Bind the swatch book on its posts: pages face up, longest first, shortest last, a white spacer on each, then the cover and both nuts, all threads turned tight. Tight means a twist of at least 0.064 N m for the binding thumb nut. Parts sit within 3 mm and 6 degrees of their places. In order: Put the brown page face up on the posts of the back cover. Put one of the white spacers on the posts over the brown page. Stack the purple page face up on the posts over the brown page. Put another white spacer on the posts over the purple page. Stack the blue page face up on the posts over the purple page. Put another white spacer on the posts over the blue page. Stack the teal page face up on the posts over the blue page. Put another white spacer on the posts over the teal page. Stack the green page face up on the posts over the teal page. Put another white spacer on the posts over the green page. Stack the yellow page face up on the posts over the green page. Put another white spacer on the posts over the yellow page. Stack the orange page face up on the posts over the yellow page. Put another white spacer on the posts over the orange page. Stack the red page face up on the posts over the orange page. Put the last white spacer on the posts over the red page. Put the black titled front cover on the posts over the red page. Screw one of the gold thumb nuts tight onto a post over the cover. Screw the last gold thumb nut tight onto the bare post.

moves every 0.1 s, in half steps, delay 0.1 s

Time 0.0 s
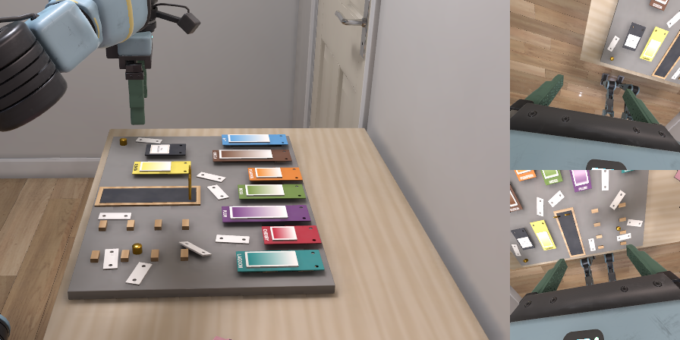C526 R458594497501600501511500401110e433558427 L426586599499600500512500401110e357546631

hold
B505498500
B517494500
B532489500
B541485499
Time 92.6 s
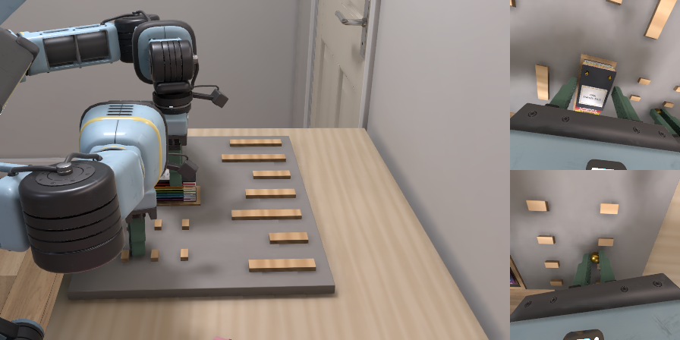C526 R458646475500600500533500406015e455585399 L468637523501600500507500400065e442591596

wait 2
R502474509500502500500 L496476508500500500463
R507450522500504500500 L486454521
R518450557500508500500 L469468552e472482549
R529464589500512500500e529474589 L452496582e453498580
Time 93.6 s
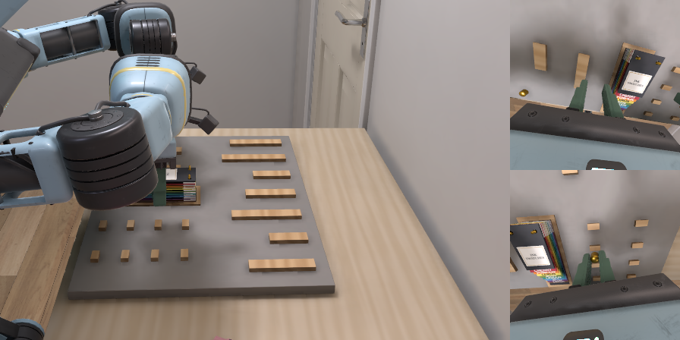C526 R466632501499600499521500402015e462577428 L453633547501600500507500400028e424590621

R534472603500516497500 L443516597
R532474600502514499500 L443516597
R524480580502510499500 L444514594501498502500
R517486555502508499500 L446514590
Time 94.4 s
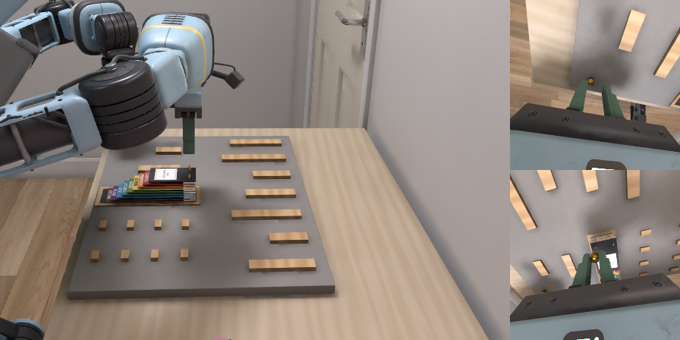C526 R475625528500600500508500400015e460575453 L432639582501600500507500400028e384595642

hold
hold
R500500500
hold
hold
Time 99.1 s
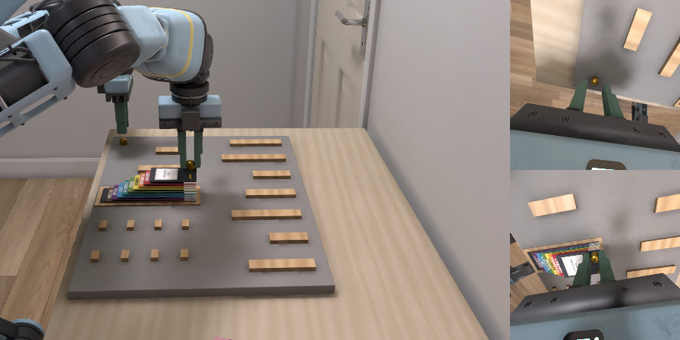C526 R475633528500600499599500514015e450556460 L432639582501600500507500400028e384594642

R502502499500448500507
R502500499500418500500
R500498503501394502500
R498500501501386502500
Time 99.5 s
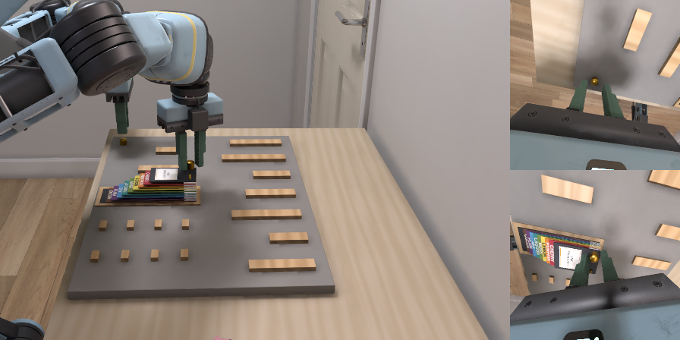C526 R475633528500600499575500566022e453560457 L432639582501600500507500400028e384594642

R500500500501386502500
R500500500500384500500e511520491
R498500501500384500500
R498500501501386502500
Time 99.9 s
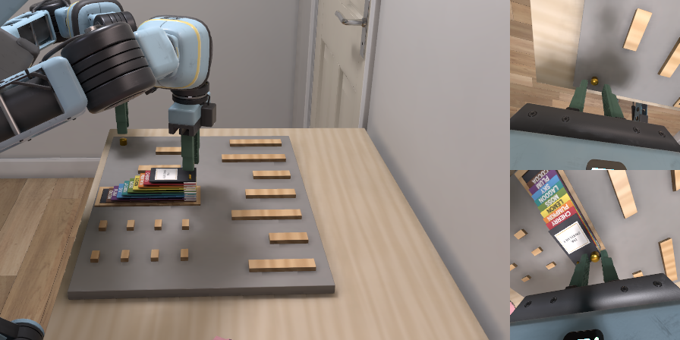C526 R475633528500600499499501600022e456565455 L432639582500600500507500400028e384594642

R500500500501384502500
R500500500500386500500
R498500501500386500500e506514501
R498500501501386502500
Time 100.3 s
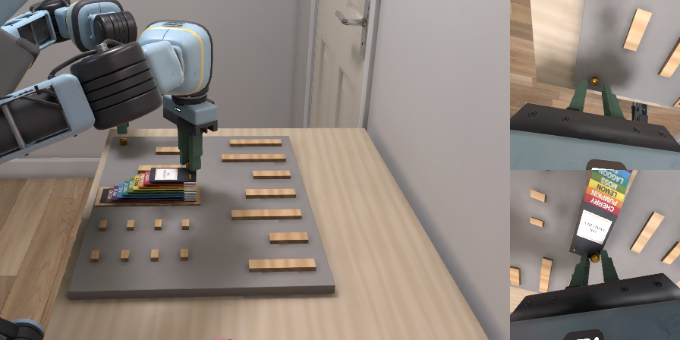C526 R475633528500600500423501564022e458569454 L432639582500600500507500400028e384594642

R500500500501384502500
R500500500501384502500
R500500500500384500500
R500500500500384500500e504514499
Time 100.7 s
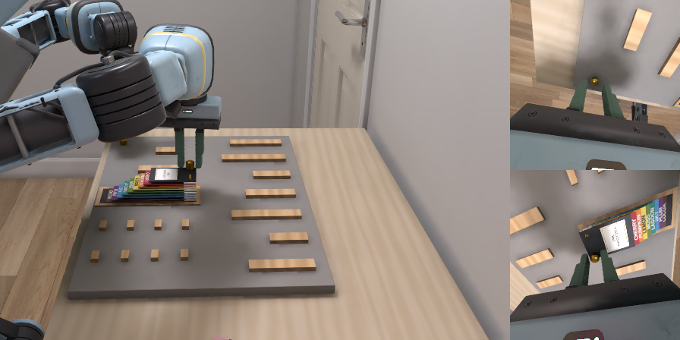C526 R475633528500600500402500482022e459574453 L432639582501600500507500400028e384594642

R498500501500386503500
R500500500498384501500
R498500501501384502500
R500500500501384502500e502508496
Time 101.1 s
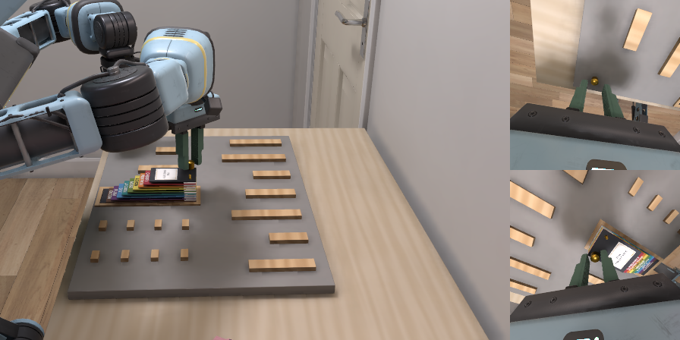C526 R475633528500600500459500409022e460578453 L432639582500600500507500400028e384594642

R500500500501386502500
R500500500500386500500
R500500500500384500500
R500500500501384502500
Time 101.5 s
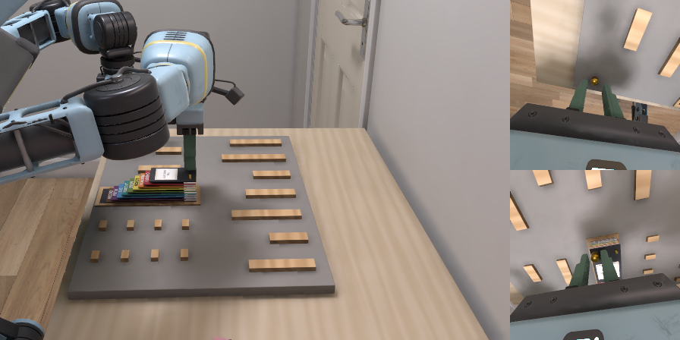C526 R475633528500600500543500410022e461580453 L432639582500600500507500400028e384594642

R500500500501388502487
R500500500500408500500e503504500
R500500500500438500500
R498500501500490500500
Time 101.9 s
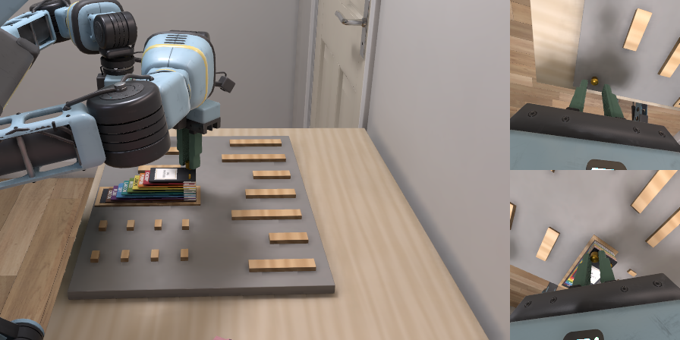C526 R475633528500600500585500448015e461582453 L432639582500600500507500400028e384594642

R500500500500540500500
R500500500499580498494
R500502500499606498500
R500502500500616500500e497482502
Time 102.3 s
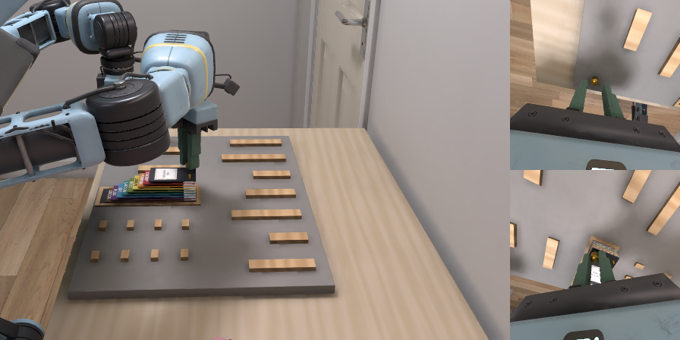C526 R475633528500600500537500407015e461581453 L432639582501600500507500400028e384594642

R500502500500620500500
R500502500499620498500
R500502500499618498500
R500502500499618498500
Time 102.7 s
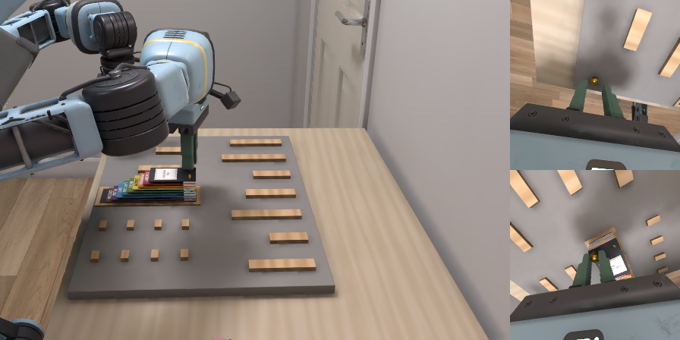C526 R475633528500600500460500408015e460577453 L432639582501600500507500400028e384594642

R500502500500618500500
R500502500500620500500
R500502500499618498500e493478501
R500502500499620498500
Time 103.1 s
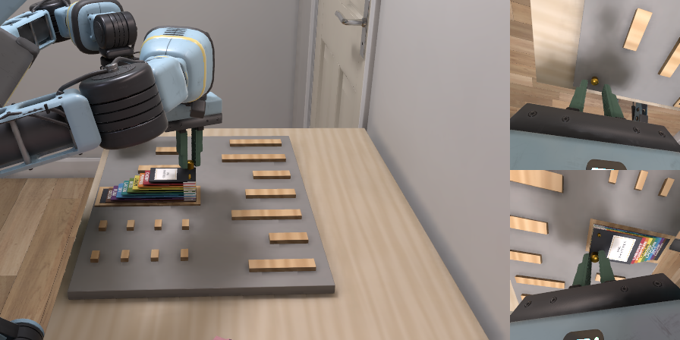C526 R475633528500600500404500473015e459574454 L432639582500600500507500400028e384594642

R500502500499620498500
R500502500499618498500
R500502500499618498500
R500502500499620498500
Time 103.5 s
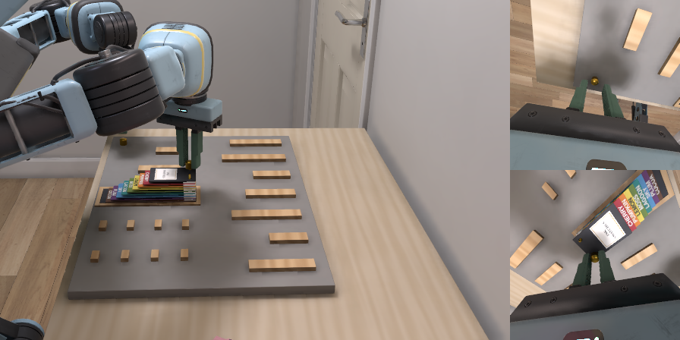C526 R475633528500600500426500567015e458570454 L432639582501600500507500400028e384594642

R500502500499618498500
R500502500499618498500e489476506
R500502500499620498500
R500502500499620498500
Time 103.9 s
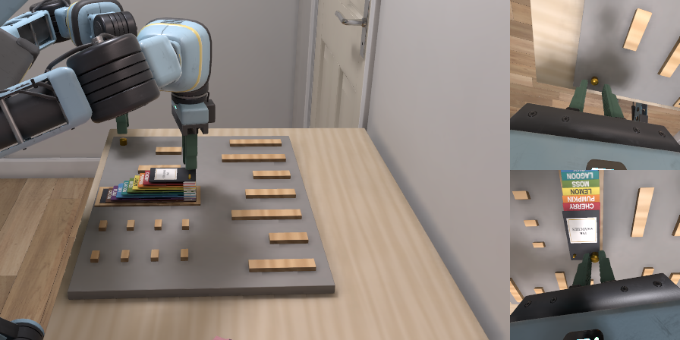C526 R475633528500600500506500600015e456565455 L432639582501600500507500400028e384594642

R502502499499618498500
R502502499499618498500e485472509
R502502499499618498500
R502502499499620498500
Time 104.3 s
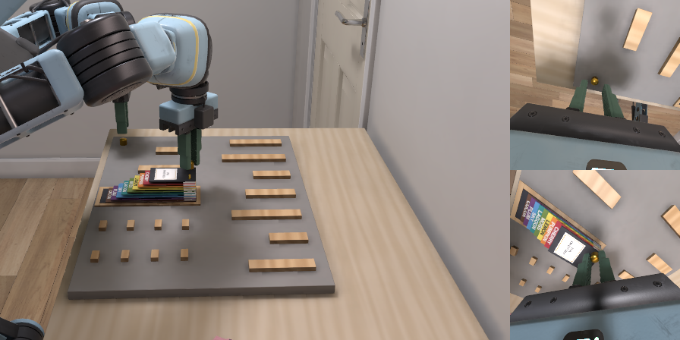C526 R474633528500600500574500567015e453560457 L432639582501600500507500400028e384594642

R503502500500616497500
R503502500500594497500
R503502500500568500500
R503502500500536500500
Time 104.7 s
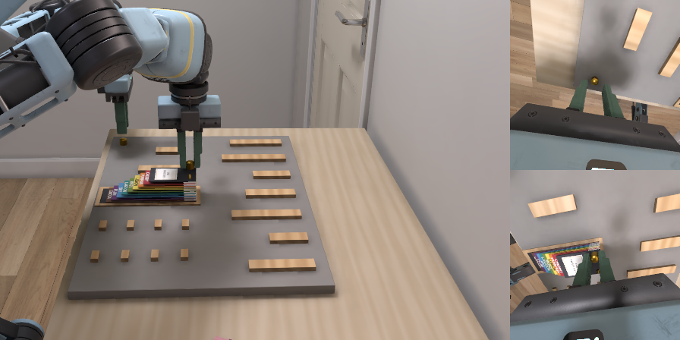C526 R474633528500600500600500503015e450556459 L432639582501600500507500400028e384594642

hold
R500502500500502500500
hold
hold
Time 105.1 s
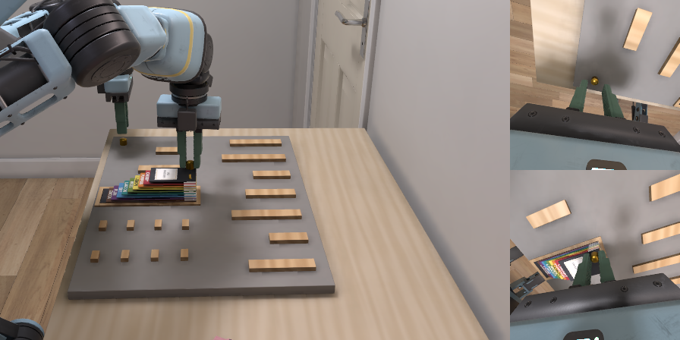C526 R474633528500600500600500497015e450555460 L432639582501600500507500400028e384594642

R500502500500474500510
R500502500500444500507
R500502500500414500500
R501500502500392500500
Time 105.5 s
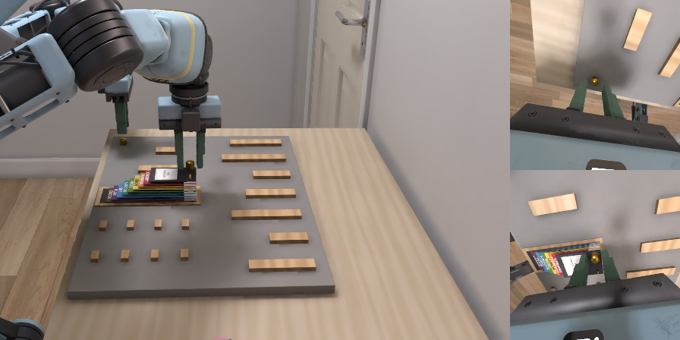C526 R475633528500600500590500544025e452558458 L432639582501600500507500400028e384594642

R500500500501382502500e514522489
R500500500501382502500
R500498500500382500500
R498500501500380500500
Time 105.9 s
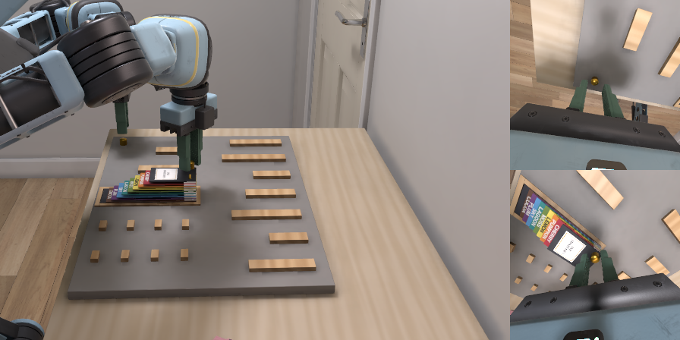C526 R475633528500600500533500594022e455563456 L432639582501600500507500400028e384594642

R500500500500382500500
R500500500500382503500
R500500500500382503500e508520494
R500500500501382502500
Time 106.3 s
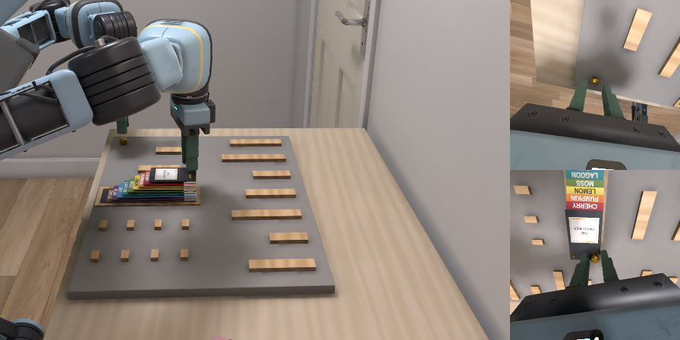C526 R475633528500600500438500579022e457569455 L432639582501600500507500400028e384594642

R500500500500382500500
R498500501500380500500
R498500501501380502500e506516498
R500500500501382502500
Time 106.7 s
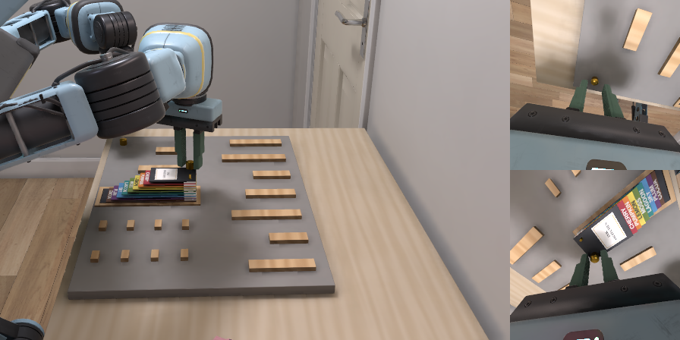C526 R475633528500600500400500501022e459573454 L432639582501600500507500400028e384594642

R500500500501382502500
R498500501501380502500
R500500500500380500500
R500500500500382500500e503512500
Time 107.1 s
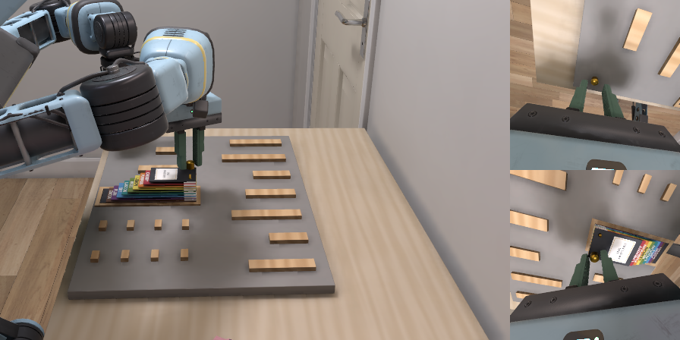C526 R475633528500600500429500430022e460577453 L432639582500600500507500400028e384594642

R500500500500382503500
R500498500501380502500
R500500500501380502500e502506499
R500502500500382500500
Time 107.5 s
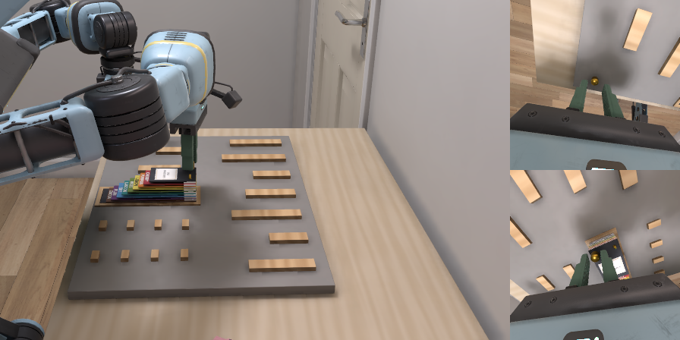C526 R475633528500600500510500401022e461579453 L432639582501600500507500400028e384594642

R500500500500382500500
R500500500500384500488
R500500500501404502500
R500500500500436500500
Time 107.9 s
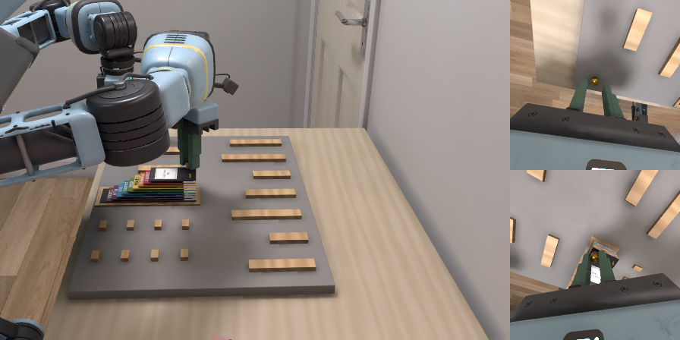C526 R475633528500600500583500444015e461582453 L432639582500600500507500400028e384594642

R498500501500490500500
R498500501500540500494
R498502501500580500500
R498502501500606500500e497486502
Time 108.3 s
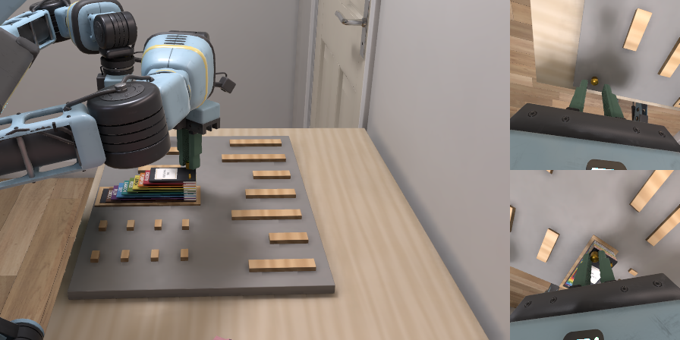C526 R475633528500600500565500424015e461582453 L432639582500600500507500400028e384594642

R500502500500616500500
R500502500500618500500
R500502500499618498500
R500502500499620498500
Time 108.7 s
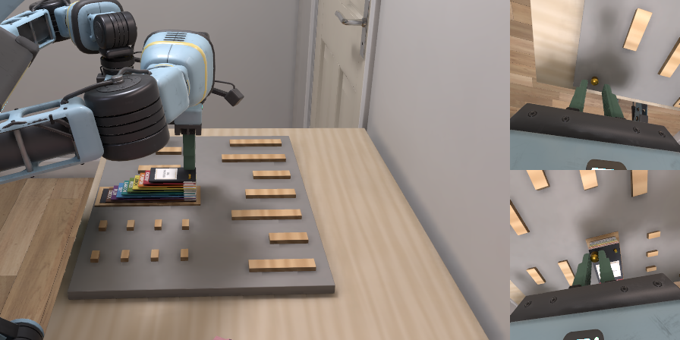C526 R475633528501600500472500404015e461579453 L432639582500600500507500400028e384593642

R500502500500620500500e496484498
R500502500500618500500
R500502500499620498500
R500502500499618498500
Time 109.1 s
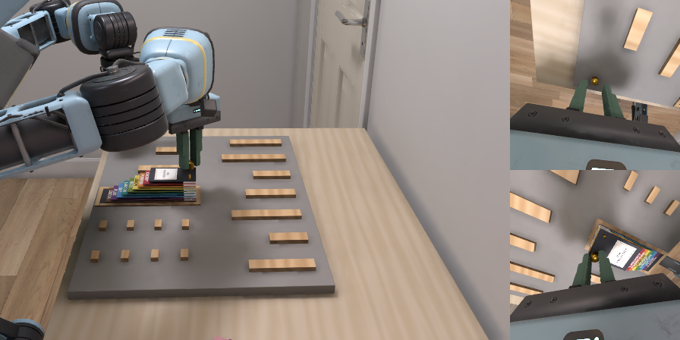C526 R475633528500600500412500452015e460575453 L432639582500600500508500400028e384594642

R500502500500618500500
R500502500499618498500e492478503
R500502500499618498500
R499502498499620498500
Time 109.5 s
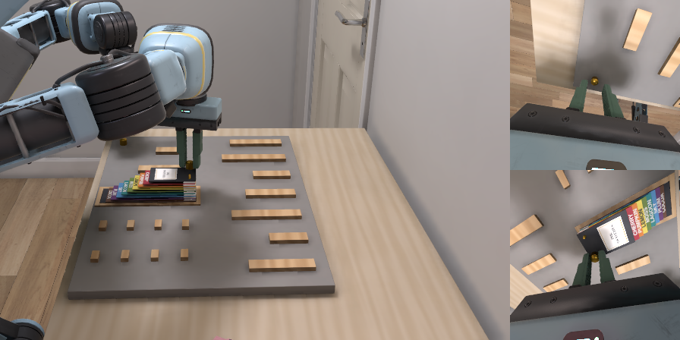C526 R475633528500600500412500548015e458571454 L432639582501600500507500400028e384594642

R499502498500620500500
R499502498500618500500
R500502500499618498500
R500502500499620498500e489476509
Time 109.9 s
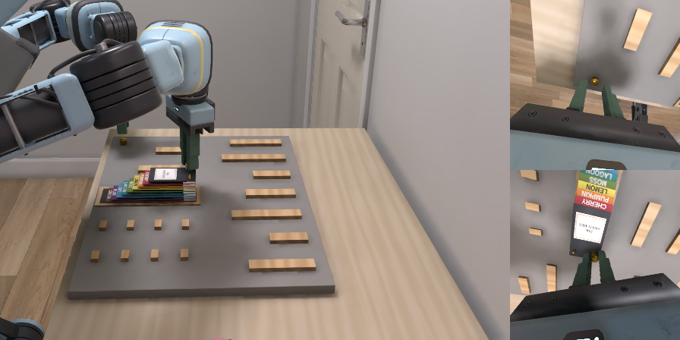C526 R475633528500600500472500596015e457568455 L432639582500600500507500400028e384594642

R500502500499620498500
R500502500500618500500
R500502500500618500500
R500502500499620498500e484472515
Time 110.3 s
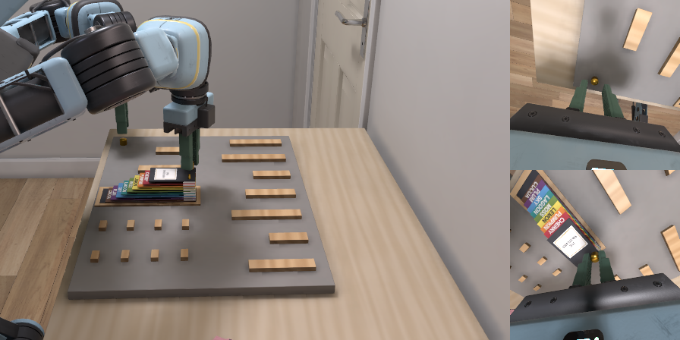C526 R475633528500600500557500582015e455563456 L432639582500600500507500400028e384594642

R501502502499618498500
R503502500499614498500
R503502500502594499500
R503502500502568499500
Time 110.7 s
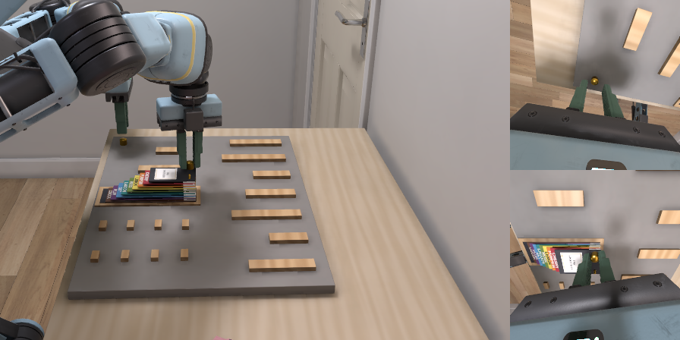C526 R474633528500600500599500514015e451557459 L432639582501600500507500400028e384594642

R503502500500536500500
hold
hold
R500500500500500500500
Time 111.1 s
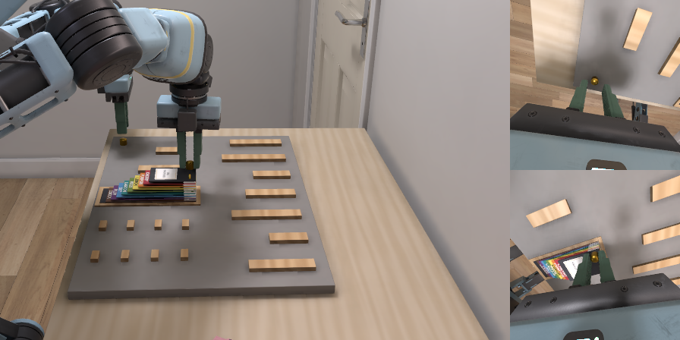C526 R474633528500600500600500498015e450556459 L432639582500600500507500400028e384594642

hold
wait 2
R501502502500474500510
R501502502500446500507
R500502500500416500500
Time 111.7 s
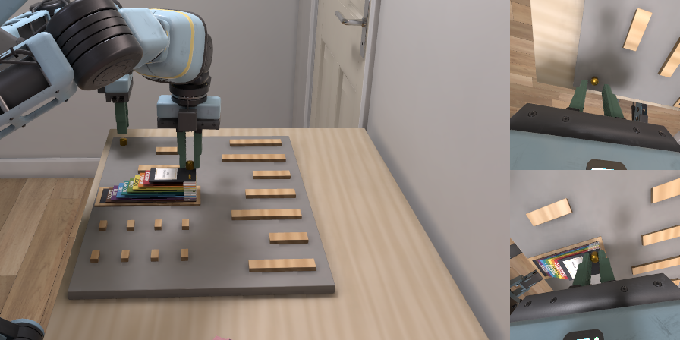C526 R474633528500600500599500511025e451558459 L432639582501600500507500400028e384594642

R500500500500394500500
R500500500501384502500
R500500500501382502500
R500500500500382500500
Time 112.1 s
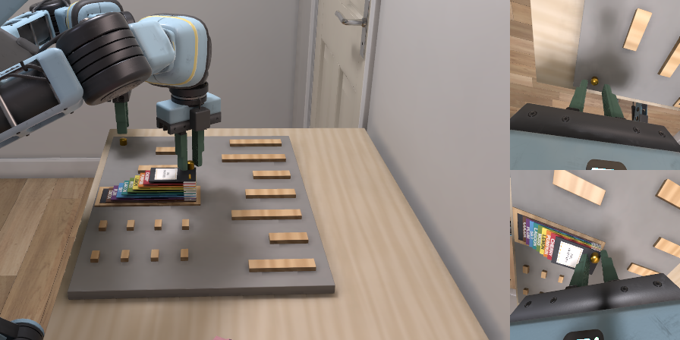C526 R475633528500600500553500585022e455563456 L432639582501600500507500400028e384594642

R498500501500380500500e509518495
R498500501500380500500
R500500500501382502500
R500500500500382503500
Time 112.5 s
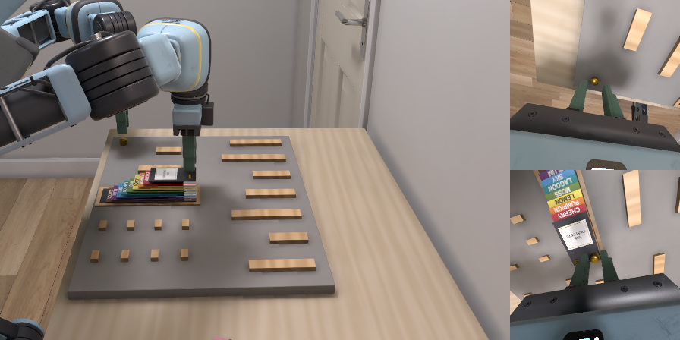C526 R474633528501600500477500597022e457568455 L432639582501600500507500400028e384594642

R500500500500382500500
R500500500500380500500e505514496
R500500500501382502500
R498500501501380502500
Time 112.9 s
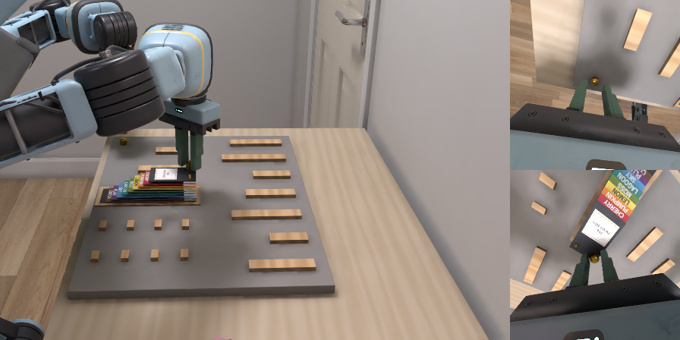C526 R475633528500600500406500534022e459572454 L432639582500600500507500400028e384594642

R500500500501380502500
R500500500500382500500
R500500500500382500500e503510500
R500500500500380500500
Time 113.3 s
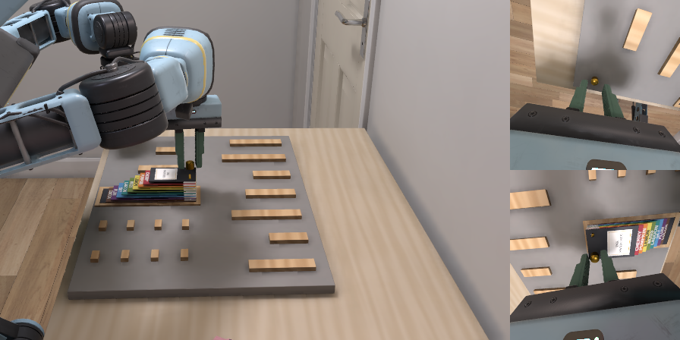C526 R475633528500600500415500448022e460576453 L432639582501600500508500400028e384594642

R500500500501380502500
R500502500500382503500
R500500500500382500500
R498500501500382500500
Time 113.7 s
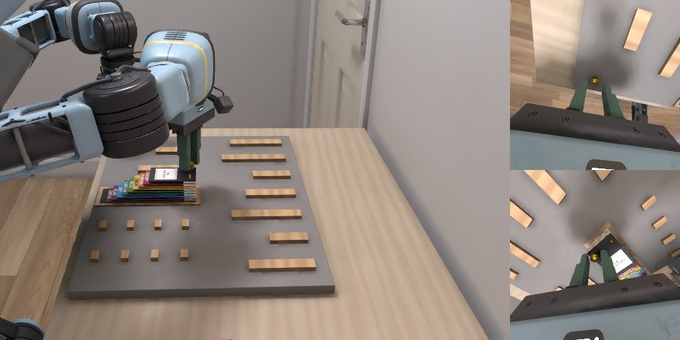C526 R475633528500600500488500401022e461580453 L432639582500600500507500400028e384594642

R500498500500382500500e501508502
R500500500500380503500
R500500500500384503488
R500500500500406500500
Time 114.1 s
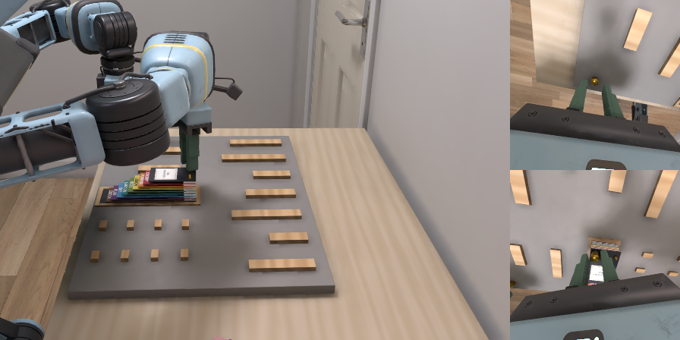C526 R475633528500600500561500421022e461582453 L432639582500600500507500400028e384594642

R500500500500436500500e500500500
R498500501500488500500
R498500501500540500500
R498500501500580500494
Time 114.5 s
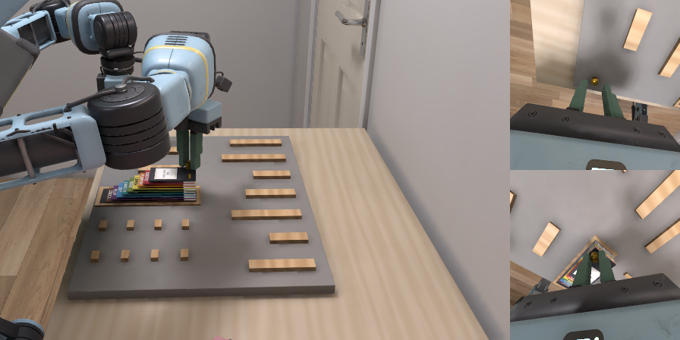C526 R475633528500600500581500442015e461582453 L432639582500600500507500400028e384594642

R500502500499606498500
R500502500499616498500
R500502500500620500500e497484500
R500502500500620500500
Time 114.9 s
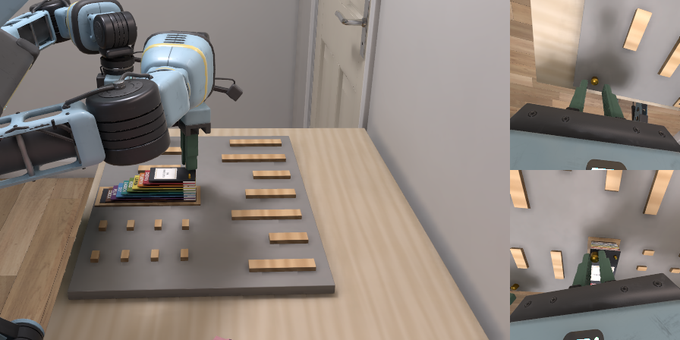C526 R475633528500600499516499401015e461580453 L432639582501600500507500400028e384594642

R500502500499618498500
R500502500499618498500
R500502500499618498500
R500502500499618498500
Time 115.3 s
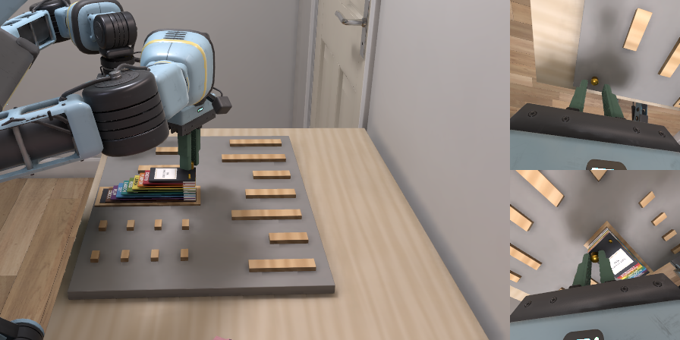C526 R475633528500600500426500433015e460577453 L432639582500600500507500400028e384594642

R500502500499620498500
R500502500499620498500e494480502
R500502500499618498500
R500502500499618498500
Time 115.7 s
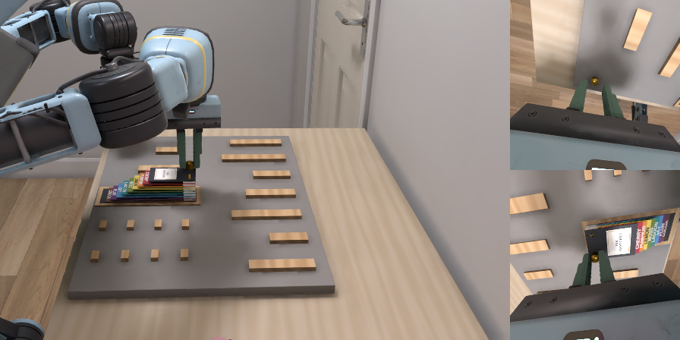C526 R475633528500600499400500506015e459573454 L432639582501600500507500400028e384594642

R500502500500620497500
R500502500500620497500
R500502500500618500500e491476505
R500502500500620500500
